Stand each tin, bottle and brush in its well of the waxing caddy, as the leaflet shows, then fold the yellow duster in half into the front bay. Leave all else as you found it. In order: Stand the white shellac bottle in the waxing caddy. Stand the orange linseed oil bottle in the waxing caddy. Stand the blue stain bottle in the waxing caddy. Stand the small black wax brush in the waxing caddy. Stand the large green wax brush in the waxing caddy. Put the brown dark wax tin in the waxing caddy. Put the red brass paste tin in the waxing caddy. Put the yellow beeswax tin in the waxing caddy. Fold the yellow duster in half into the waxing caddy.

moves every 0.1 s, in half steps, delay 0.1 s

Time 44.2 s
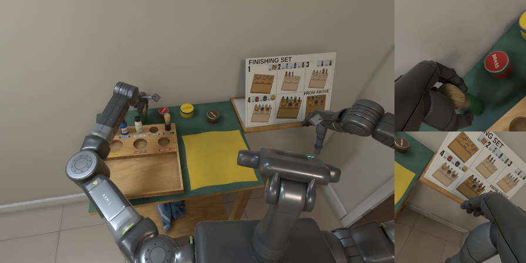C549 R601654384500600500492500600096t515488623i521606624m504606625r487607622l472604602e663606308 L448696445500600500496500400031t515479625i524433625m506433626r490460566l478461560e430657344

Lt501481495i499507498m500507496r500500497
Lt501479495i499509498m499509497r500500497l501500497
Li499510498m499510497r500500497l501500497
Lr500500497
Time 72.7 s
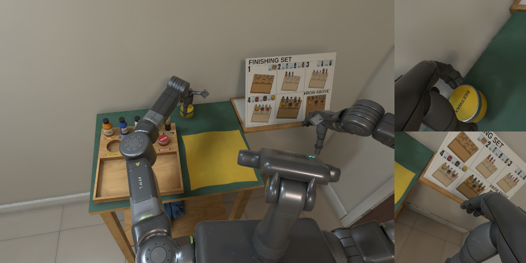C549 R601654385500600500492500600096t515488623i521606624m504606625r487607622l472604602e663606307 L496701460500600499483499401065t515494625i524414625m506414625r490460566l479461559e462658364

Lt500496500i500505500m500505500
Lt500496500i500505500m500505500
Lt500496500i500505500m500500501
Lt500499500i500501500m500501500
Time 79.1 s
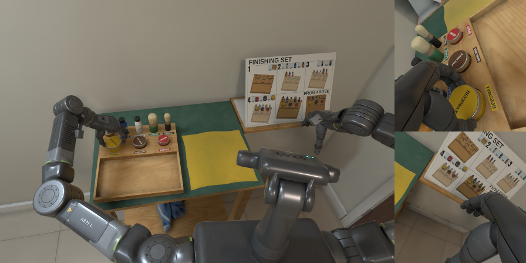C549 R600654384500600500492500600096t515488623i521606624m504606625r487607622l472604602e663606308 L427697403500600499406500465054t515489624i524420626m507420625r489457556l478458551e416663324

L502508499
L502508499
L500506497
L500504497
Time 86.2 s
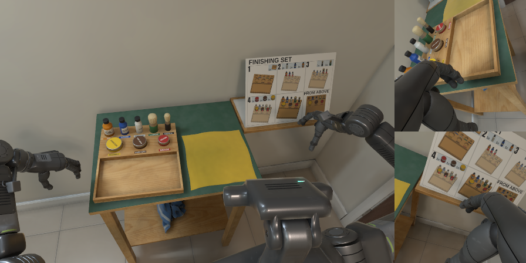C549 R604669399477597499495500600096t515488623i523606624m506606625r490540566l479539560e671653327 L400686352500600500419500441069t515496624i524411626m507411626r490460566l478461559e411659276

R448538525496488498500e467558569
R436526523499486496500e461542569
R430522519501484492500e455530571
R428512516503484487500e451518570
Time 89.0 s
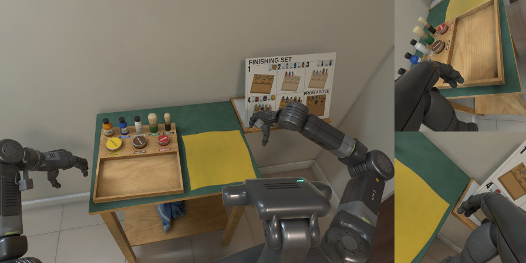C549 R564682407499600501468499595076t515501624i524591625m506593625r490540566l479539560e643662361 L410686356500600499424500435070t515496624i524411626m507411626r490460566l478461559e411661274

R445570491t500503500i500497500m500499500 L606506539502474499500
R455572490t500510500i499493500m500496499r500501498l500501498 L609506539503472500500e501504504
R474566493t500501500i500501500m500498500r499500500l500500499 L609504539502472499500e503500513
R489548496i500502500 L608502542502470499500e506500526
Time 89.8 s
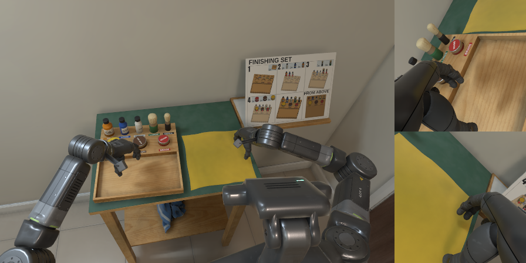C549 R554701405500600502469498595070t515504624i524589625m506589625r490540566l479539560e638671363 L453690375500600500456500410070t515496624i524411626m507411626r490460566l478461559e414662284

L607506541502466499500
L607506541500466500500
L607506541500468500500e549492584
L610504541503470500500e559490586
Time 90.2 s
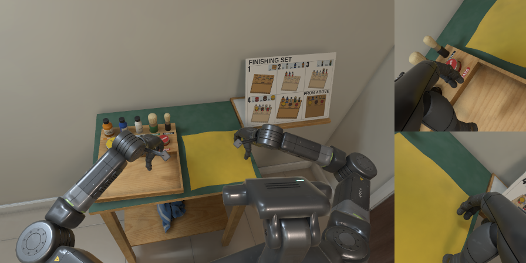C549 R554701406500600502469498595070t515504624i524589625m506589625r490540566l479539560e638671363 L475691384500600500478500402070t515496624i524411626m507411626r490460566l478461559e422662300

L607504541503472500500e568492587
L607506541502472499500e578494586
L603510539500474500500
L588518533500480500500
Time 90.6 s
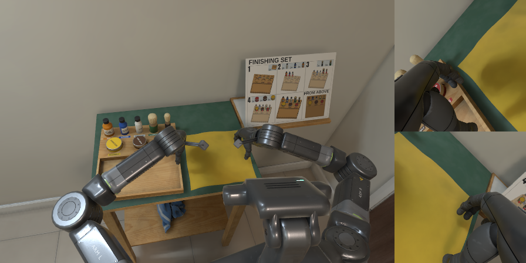C549 R554701406500600502469498595070t515504624i524589625m506589625r490540566l479539560e638671364 L497693393500600501497501400070t515496624i524411626m507411626r490460566l478461559e436660318

L569532523502486499500
L537538513
L514532504
L502520499500500500500
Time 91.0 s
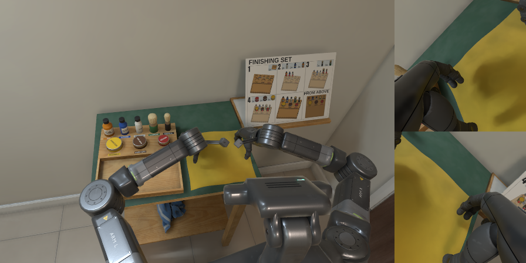C549 R554701406500600502469498595070t515504624i524589625m506589625r490540566l479539560e638671364 L507701397500600501504501400070t515496624i524411626m507411626r490460566l478461559e445664324

hold
hold
hold
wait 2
R496498498 L495498497
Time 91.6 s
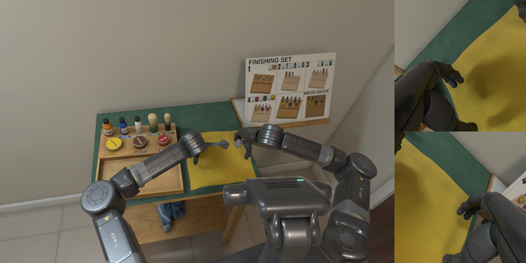C549 R554701406500600502469498595070t515504624i524589625m506589625r490540566l479539560e638671364 L507701397500600501504501400070t515496624i524411626m507411626r490460566l478461559e445664324

hold
R497496497
hold
hold
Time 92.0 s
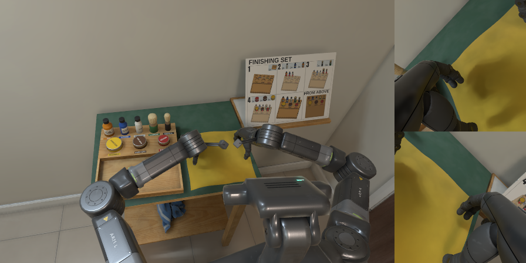C549 R554701406500600502469498595070t515504624i524589625m506589625r490540566l479539560e637671364 L506701397500600501504501400070t515496624i524411626m507411626r490460566l478461559e444664324

R499500498 L497500497
R499512498500498500500 L499512493500498500500
R499526496500496500500 L499526490500496500500
R499528496 L501528492
R499520496 L499520496
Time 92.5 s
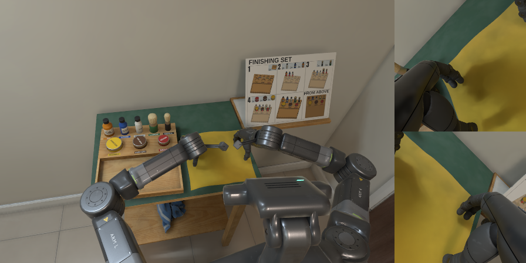C549 R554705405500600502468498595070t515504624i524589625m506589625r490540566l479539560e638673363 L506705396500600501505501400070t515496624i524411626m507411626r490460566l478461559e444667323

R499508498 L500508497
hold
L499504498
Lt501500500
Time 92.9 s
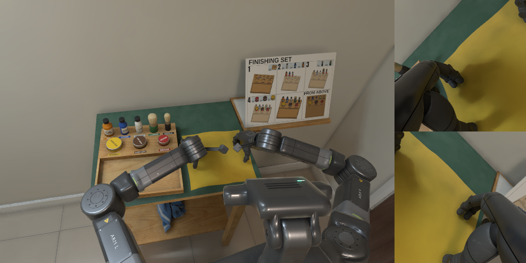C549 R554706405500600502468498595070t515504624i524589625m506589625r490540566l479539560e638673363 L507706396500600501505501400070t514496624i524411626m507411625r490460566l478461559e444667323

hold
R500504497t500501500
L497506497
Lm499500500
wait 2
R499506498t500507500i500494500m500494500 L499506498t501494500i500504500m500506500
R497506503t500512500i500489500m500489500 L498506501t501488500i500510500m500511500
R497506505t500513500i500488500m500488500 L498506504i500511500m500512500
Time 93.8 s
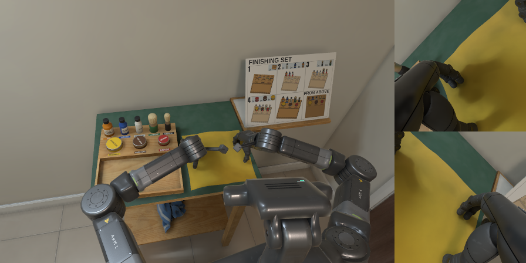C549 R554707405500600501468499595068t515504624i524586625m506587625r490540566l479539560e638673363 L507706396500600501505501400069t514496624i524413626m506412625r490460566l478461559e445667323

R496506508t500501500i500488500m501488500 L498506507t500499500i500511500m500512500
R496506508i500493500m500488500 L498506510i500512500m500512500
R496506508i500495500m500494500 L496508508i500506500m500511500
R498506504t500503501i500499500m500499500 L498508504i500506499m500505499
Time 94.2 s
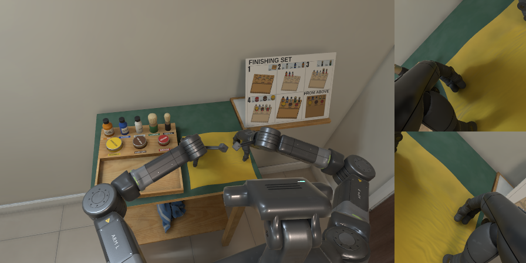C549 R553707407500600502468498595057t515503624i524572625m506575626r490540566l479539560e637673363 L506706398500600502505502400055t514495624i524426626m507424626r490460566l478461559e445667324

R498506504t501513501i500497500m500497499r500500499l500500499 L498506504i500502499m500501499
R498504507t501523500i499493499m500493498r500500497l500500497 L498506504t501488500i499506499m500504499r500500499l501500499
R496506508t502530498i499490498m500490497l501500497 L498506507t501479499i499509498m500508498r500500497l501500497
R498506510t502528497r500500497 L498506507t502472498i499512498m499510498
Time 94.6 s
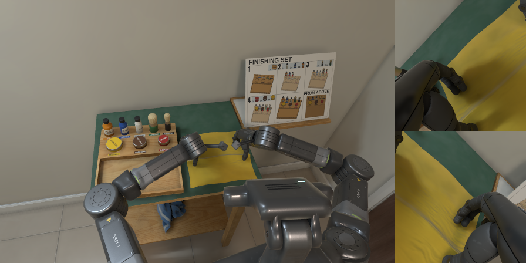C549 R553706408500600501467499595042t515509625i523564624m506568623r490540564l479539557e636673364 L506706399500600501505501400047t514493624i523432625m507430624r490460565l479461558e446667324

R496506511t502527496i500492498m500493499r500500497l501501498 L498506510t502473497i499511498m499509498r500500497l501500497
R496506511t502522495i500491498m500492499r500500497l501500498 L498506510t502475496i499509498m500508498r500500497
R499498498500500500500t500502500i501502501m500502502r500500503l500500503 L499500498500500500500t502480496i499508499m500508499l501499498
Rt500507499i500500501m500499501r500501502l500500502 Lt502485497i500508499m500508499r500500497l500500498
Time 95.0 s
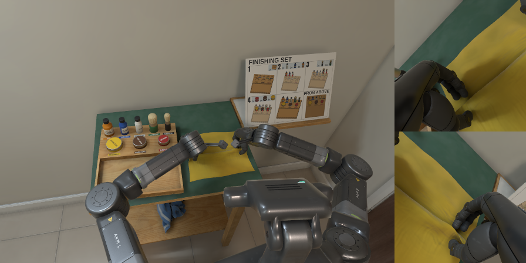C549 R553707410500600501467499595011t516532621i523556623m506560623r490540562l479539556e635674364 L506707400500600500505500400009t516468621i522445622m506442622r490460561l479461555e447668325

R500496494t501513497i499495499m500495499r500501499l500501499 Lt501490497i500507499m500507499l500500498
Rt501515496i499492498m500492497 Lt500492498i499507499m500507499r500499497l500500498
Rt501511497i499493499m500493498r500500497l500500498 Lt500491497i499507499m500507499l500499498
Rt500506499m500496500r500500497l500500498 Lt500493498
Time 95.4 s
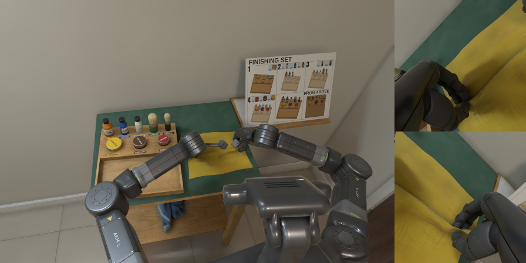C549 R553707409500600501467499595000t516540620i523554623m506556622r490541561l479540555e636673364 L506707400500600500505500400000t517464621i522450623m506448622r490460558l479460553e446667325

R499496498l500500498 L499496498t500491498i499507499m500505500r500499499l500499499
R499494498t500507498i499493498m499496500r499501497l500501498 L499494498i499507499l500499499
Rt500508497i499492498m499495499l500501498 Lt500489497i499508498m499505499r499499499
Rr500501498l500501498 Lt500488496i498508497m499505498r499499499l500499500
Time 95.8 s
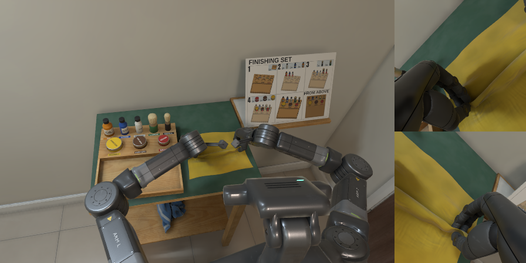C549 R553706409500600501468499595000t516539622i523553624m505553623r490542558l478541552e636673364 L506706400500600500505500400000t517465623i523453624m506452623r490459557l478459551e446667325

R500496497t500509497r500501498 Lt500487496m499506498r500499499l500499500
Ri499492497m500496498 Lr500498499
Rt501510497r500501499 Li498508497
Rm500496499
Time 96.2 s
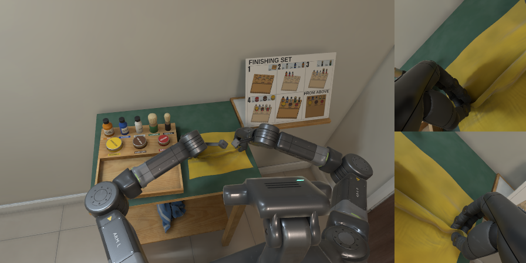C549 R553706409500600501467499595000t516539622i524553625m505552623r490542556l478542551e636673364 L506706400500600500505500400000t516465623i523453625m505453623r490457556l478458551e446667325

Lm500505498
Ri498492497 Lt501486496m500506498
Rt500511496i497491497m500496498 L499498498
R499490498500498500500 L499492498500502500500t501485495m500506497
R497480500500496500500 L500482500500504500500
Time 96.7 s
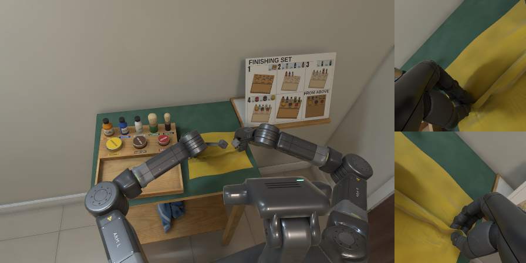C549 R553706409500600501467499595000t516539622i524552625m506551623r490543556l478542551e636673364 L506706400500600500505500400000t516465623i524454624m506454624r490457556l478458551e447667325

R496466501500492500500m500496498 L500468503500506500500m499506497
R496458501499490498500 L500458503500508500500t501485495
R496462501499492498500 L501462502500508500500
R496472501500494500500 L500472500500506500500
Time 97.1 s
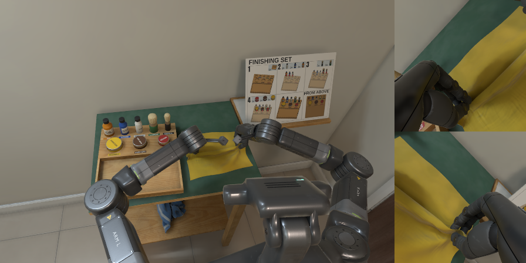C549 R552699410500600500462500593000t516539622i523552625m506551623r490543556l478542551e635670365 L507699401500600500500500400000t515461622i524455624m505457623r490457556l478458551e447663325

R497484500
L499492498
Li498503498m500501498
hold
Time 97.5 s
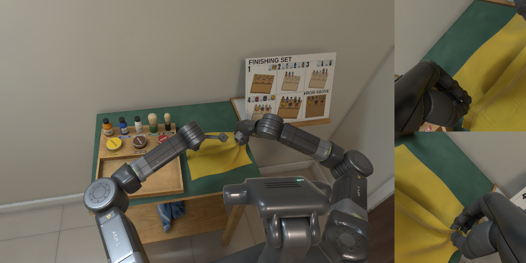C549 R552697410500600500460500592000t516539622i523552625m506551623r490543556l478542551e635670365 L507697401500600500499500400000t515461622i524455624m505457623r490457556l478458551e447663326

Li498503498
Lt500499500i499500500m501498501r500499498l500499498
Lt499504501i500499500m501496502r499500500l501500500
Lr500501502l501501502
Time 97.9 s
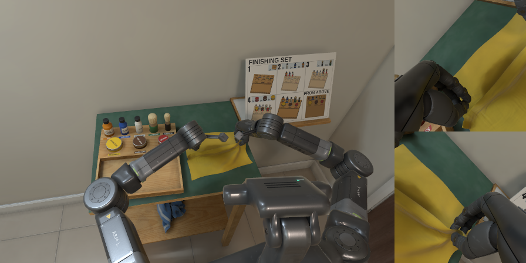C549 R552697410500600500461500592000t516539622i523552625m506551623r490543556l478542551e635670365 L507697401500600500499500400000t516460623i524451625m505454623r490456555l478457550e447663326

Lr500502504l501502503
Lt500501500r500501502
L497500497t500507501i501491502m501490501r500500503l500500502
L497502497t500516501i502479502m501477501r500500504l500501503
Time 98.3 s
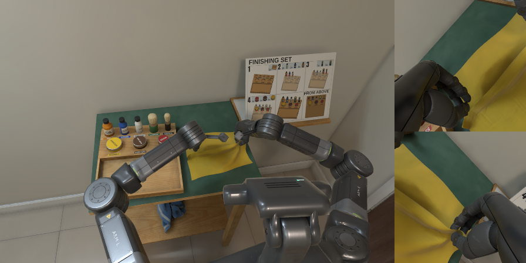C549 R552697410500600500461500592000t516539622i523552625m506551623r490543556l478542551e635670365 L507697401500600500499500400000t515464623i524451625m506451625r490458558l478459553e447663325

L497502497t500520501i501472501m500475500r500501503
L497502497i500481499m500481500r500500502l501502504
L496502498503498500500t500508500i498489499r500500502
L496502498m500496500r500500502
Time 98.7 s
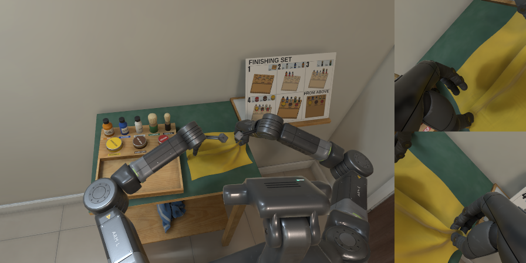C549 R552697410500600500461500592000t516539622i523552625m506551623r490543556l478542551e635670365 L506698401500600500499500400045t515483624i525424626m507424625r490458562l479461557e446663325

L497502497r500500502l500500502
L499504498r500500502
L499504498502498499500
L497504497r500501501
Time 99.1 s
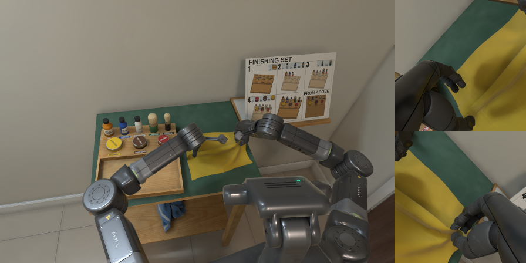C549 R552697410500600500461500592000t516539622i523552625m506551623r490543556l478542551e635670365 L506699401500600501500501400049t515485624i523421625m507421625r490459565l479461559e446664325

L497506497
L497506497r500501501
L500506497
L500504497
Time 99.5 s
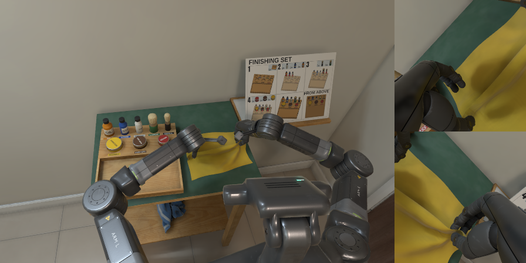C549 R552697410500600500461500592000t516539622i523552625m506551623r490543556l478542551e635670365 L506700401500600502501502400049t515485624i523421625m507421625r490460566l479461560e446665325

L500502497
hold
hold
hold
L499508498
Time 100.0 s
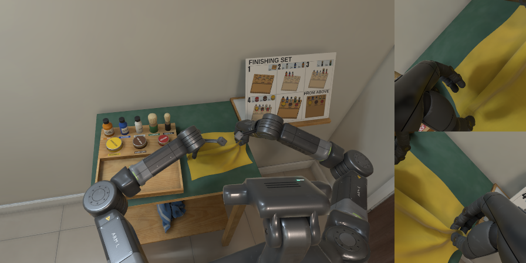C549 R552697410500600500461500592000t516539622i523552625m506551623r490543556l478542551e635670365 L506701401500600502500502400049t515485624i523421625m507421625r490460566l479461560e446665325

L499522498
L499530498
L499524498
L499512498
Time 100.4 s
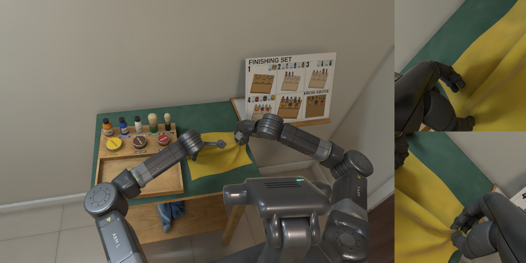C549 R552697410500600500461500592000t516539622i523552625m506551623r490543556l478542551e635670365 L506706401500600502501502400050t515486624i523421625m507421625r490460566l479461560e446668324

L499504496
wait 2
Lt501500501i500501500
L500504500t500495500i500505500m500505500
L500504503
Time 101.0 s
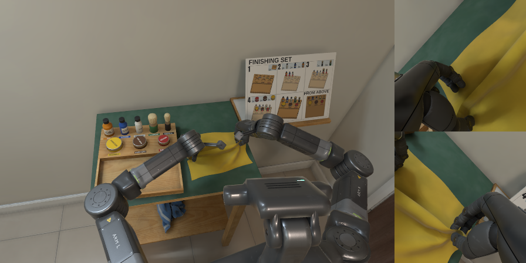C549 R552697410500600500461500592000t516539622i523552625m506551623r490543556l478542551e635670365 L506706401500600501501501400049t515485624i523422625m507421625r490460566l479461560e446668324

L500506506i500505500m500505500
L496504508t501499500i500505500m500505500
L496504508i500501500m499500500
L498504510t502487499i500504499m500503499r500500499l500499499
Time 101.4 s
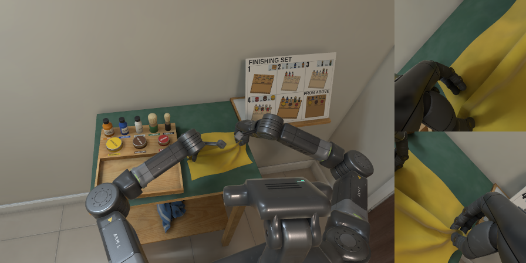C549 R552697410500600500461500592000t516539622i523552625m506551623r490543556l478542551e635670365 L506706402500600501500501400046t514489624i523428625m506428625r490460566l479461560e447668325

Lt502476497i499507498m500507498r500500497l501500497
Lt503470495i499509498m500509497l501499497
L497504503t503473495i499508499m500508498r500500497
Lt502482496i500507499m500507499r500500497l501500498
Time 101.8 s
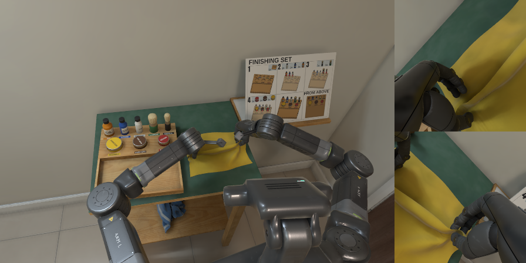C549 R552697410500600500461500592000t516539622i523552625m506551623r490543556l478542551e635670365 L506707403500600501500501400018t516469622i522436624m506436623r490460563l479460557e448669325

L500498497500500500500t499508503i501496502m500496503r500500503l500501503
L498496494t499505503i501499501m500499502r500500502l500500502
L499494496t500497500i500503500m500504500r500499499l500499499
L497494497t501488497i500506499m500507498r500500497l501500497
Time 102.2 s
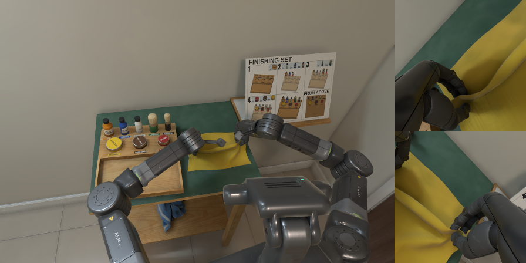C549 R552697410500600500461500592000t516539622i523552625m506551623r490543556l478542551e635670365 L506707404500600501500501400011t516464623i523438624m506438624r490460564l479460557e447668325

Lt501489497i499507499m500507498r500500497l501500498
Lt500493498i499505499m500505499r500500497l500500498
Ll500500498
L499498498t500493498i500505499m499505499r500500497l500500498
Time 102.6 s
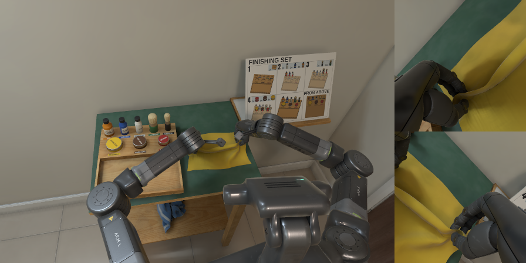C549 R552697410500600500461500592000t516539622i523552625m506551623r490543556l478542551e635670365 L506706404500600501500501400000t516458621i522443624m506443623r490460560l479460554e447668325

Lr500499497l500499498
Lt500492497m500505498
Lt500491497i499506498m500506498l500499499
Lr499499499l500499499
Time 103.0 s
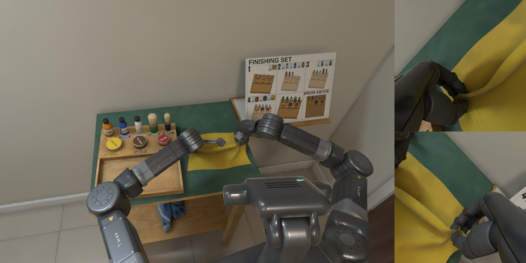C549 R552697410500600500461500592000t516539622i523552625m506551623r490543556l478542551e635670365 L506706404500600501500501400000t517458622i523444624m506444624r490458557l478459551e447668325

hold
L499492496i499506498m500506497r500499499l500499499
R499496496 L499484493r500499499
L502470490500502500500t500490496
L503460487
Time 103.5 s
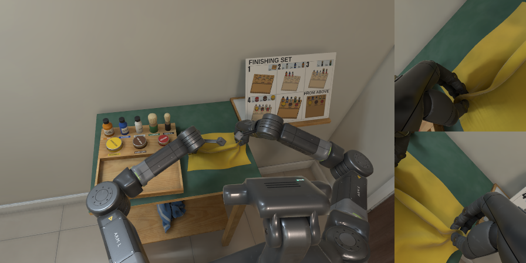C549 R552697410500600500461500592000t516539622i523552625m506551623r490543556l478542551e635670365 L506703403500600501500501400000t517458622i523444624m507444624r490457556l478458551e447667325

R499496498 L504460486500504500500
L501466489
L499480493
L499492496m499506498
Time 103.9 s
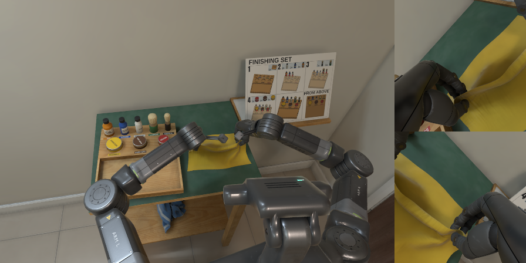C549 R552697410500600500461500592000t516539622i523552625m506551623r490543556l478542551e635670365 L507697401500600501498501400000t517458622i523444624m507444624r490457556l478458551e447664325

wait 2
Li499507498
R499494496 L499492498m500506497
R500482497 L499480498t500489496
R499464498 L499462498
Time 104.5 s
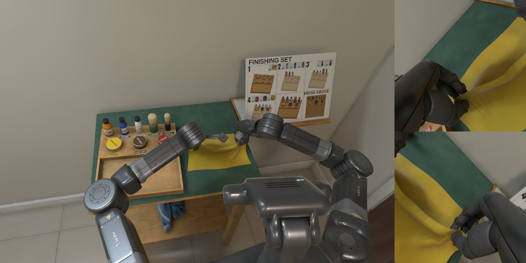C549 R552696410500600500461500592000t516539622i523552625m506551623r490543556l478542551e635669365 L507696401500600501498501400000t517459622i523445625m506445624r490457556l478458551e447663325

R499440498 L500440497
R497422497 L499422496m499507497e508454506
R497410497 L496412495e507446505
R489412496 L489412496
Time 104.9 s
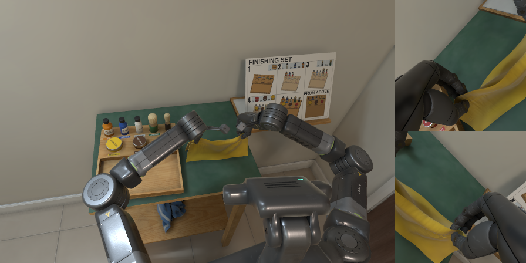C549 R552681410500600500461500592000t516539622i523552625m506551623r490543556l478542551e632663368 L507681401500600501498501400000t517459622i523445625m506445624r490457556l478458551e448655326

R469420494504500502500 L471420496503498500500
R445434494508500504500 L446434495508498501500
R424458490515500506500 L421458490516500500500
R412480488519500507500e444490521 L407478489523502499500
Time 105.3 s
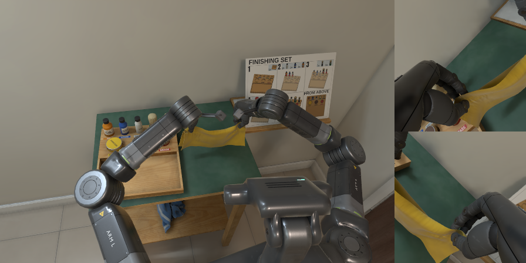C549 R542668409498600506461494592000t516539622i523552625m506551623r490543556l478542551e622658372 L497668400500600506499506400000t517459622i523445625m506445624r490457556l478458551e442650322

R403492487523500509500 L402490489526500499500
R404494489525502511500 L404494489526500499500
R406496487525502511500 L404498489526502499500e432530429
R406498487527500511500 L403498490527502498500e434530422
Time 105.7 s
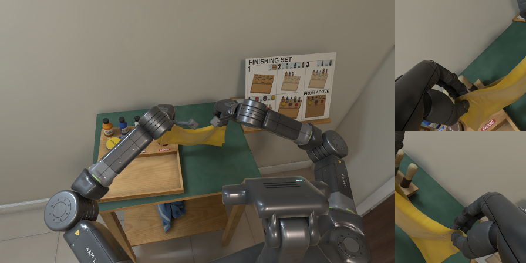C549 R522667408491597522463476590000t516539622i523552625m506551623r490543556l478542551e609658376 L477667399500597524498524403000t517459622i523445625m506446624r490457556l478458551e427656309

R406498487527500511500 L402496489530500498500
R407500489527500511500 L404498489528500500500
R406498490527502511500 L404498489528502500500
R407500489526502509500e422504500 L406498490527502498500
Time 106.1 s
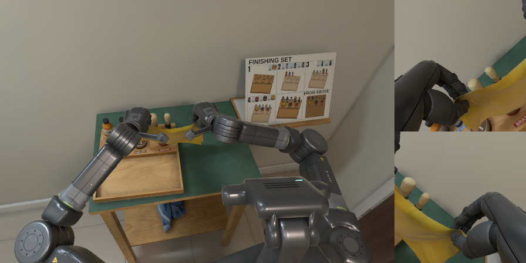C549 R502667406484590540465457583000t516539622i523552625m506551623r490543556l478542551e594660377 L457667397501590544497544410000t517459623i523445625m506446624r490457556l478458551e417662292

R407500489525500511500e421502496 L404498492527500498500
R409498491523500509500e421504490 L406498490524500498500
R411496491521500509500e420504486 L409496491523500499500
R421498490518500509500e427502485 L418498493518500500500
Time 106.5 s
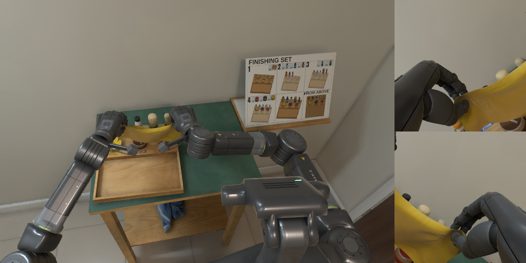C549 R483667404479581554469442575000t516539622i523553625m506551623r490543556l478542551e577660375 L437666396502581559498559419000t517459623i523445625m506446624r490457556l478458551e412666277

R441498492514500507500 L439500496513500500500
R465498495508500504500 L463498497508500501500
R486496499 L487494497
hold
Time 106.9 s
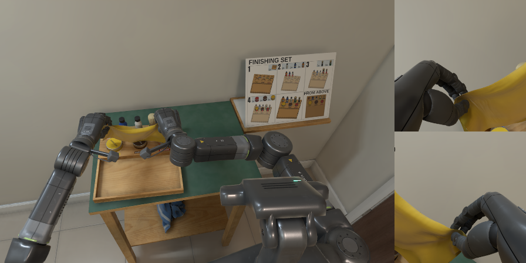C549 R473667404476577559471436571000t516539622i523553625m506551623r490543556l478542551e569660373 L427666395501577564497564423000t517459623i523445625m506446624r490457556l478458551e411667272

hold
hold
hold
hold
